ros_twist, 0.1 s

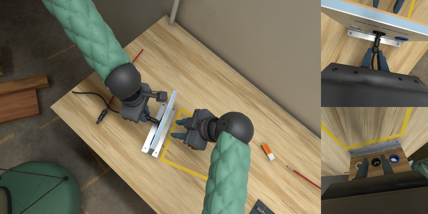R 779 117 78, -43 31 -85, -59 -81 0, 35. L 686 185 67, 27 -20 -94, -58 -81 1, 17. Camera 605 -6 717, 20 30 -93, 96 -24 13

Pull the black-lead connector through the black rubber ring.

right_twist: {linear: {x: -0.038, y: 0.026, z: -0.016}, angular: {x: 0.00, y: 0.00, z: 0.00}}
right_gripper: {position: 0.035}
left_twist: {linear: {x: 0.046, y: -0.030, z: -0.003}, angular: {x: 0.00, y: 0.00, z: 0.00}}
left_gripper: {position: 0.000}
